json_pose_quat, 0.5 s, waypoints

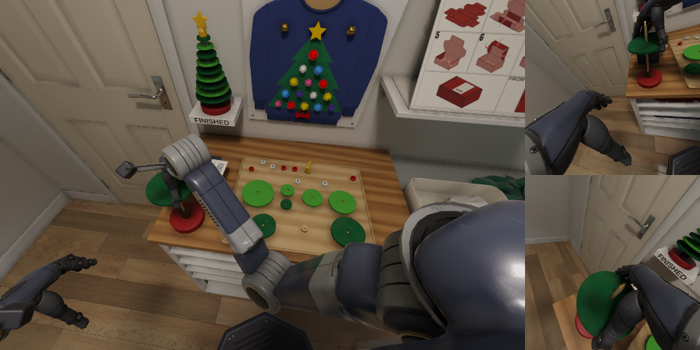R 529 73 181, 1 25 -97, 100 9 3, 96, tips 15 -22 117, 21 114 120, 4 112 122, -13 106 122, -28 105 102. L 332 272 167, 0 -26 -97, -100 0 0, 96, tips 15 12 123, 21 -106 124, 4 -106 125, -13 -107 122, -28 -104 102. Base. Head -22 50. Camera 104 -27 655, 60 -24 -77, -37 -93 0
{"right": {"position": [0.529, 0.073, 0.181], "rotation": [0.081, -0.669, -0.732, -0.097], "gripper": 0.096, "thumb": [0.015, -0.022, 0.117], "index": [0.021, 0.114, 0.120], "middle": [0.004, 0.112, 0.122], "ring": [-0.013, 0.106, 0.122], "little": [-0.028, 0.105, 0.102]}, "left": {"position": [0.332, 0.272, 0.167], "rotation": [0.093, 0.700, -0.702, 0.091], "gripper": 0.096, "thumb": [0.015, 0.012, 0.123], "index": [0.021, -0.106, 0.124], "middle": [0.004, -0.106, 0.125], "ring": [-0.013, -0.107, 0.122], "little": [-0.028, -0.104, 0.102]}, "base": [0.000, 0.000, 0.000], "head": [-0.384, 0.872]}

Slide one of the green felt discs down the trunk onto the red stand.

{"right": {"position": [0.529, 0.073, 0.085], "rotation": [0.081, -0.669, -0.732, -0.098], "thumb": [0.014, -0.015, 0.120], "index": [0.020, 0.101, 0.125], "middle": [0.006, 0.106, 0.123], "ring": [-0.012, 0.104, 0.123]}}
